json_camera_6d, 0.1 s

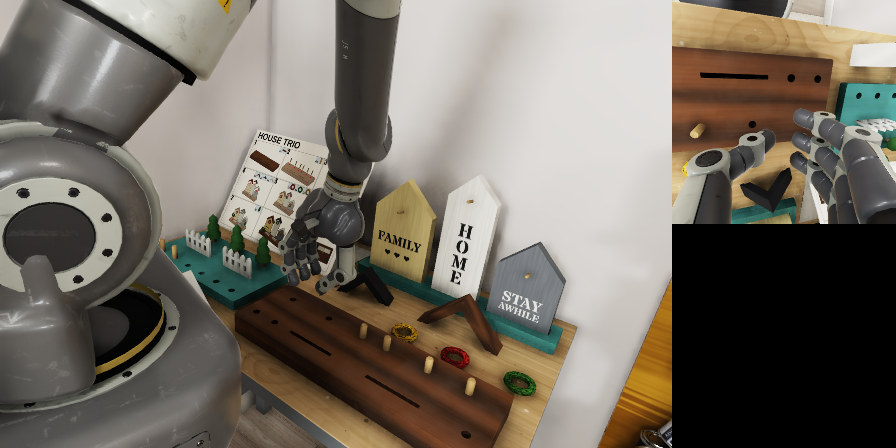R -39 94 758, -27 82 50, -74 -51 44, 19, tips 0 -22 176, 30 19 178, 0 20 178, -30 19 178. Base. Camera 492, 8 -92 -38
{"arm": {"position": [-0.039, 0.094, 0.758], "rotation": [-0.614, 0.254, -0.747, -0.743, -0.505, 0.439], "gripper": 0.019, "thumb": [0.000, -0.022, 0.176], "index": [0.030, 0.019, 0.178], "middle": [0.000, 0.020, 0.178], "ring": [-0.030, 0.019, 0.178]}, "base": [0.000, 0.000, 0.000]}

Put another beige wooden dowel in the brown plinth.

{"arm": {"position": [-0.083, 0.083, 0.784], "rotation": [-0.608, 0.264, -0.748, -0.749, -0.503, 0.431], "gripper": 0.026, "thumb": [0.000, -0.025, 0.176], "index": [0.030, 0.023, 0.178], "middle": [0.000, 0.024, 0.178], "ring": [-0.030, 0.023, 0.178]}, "base": [0.000, 0.000, 0.000]}
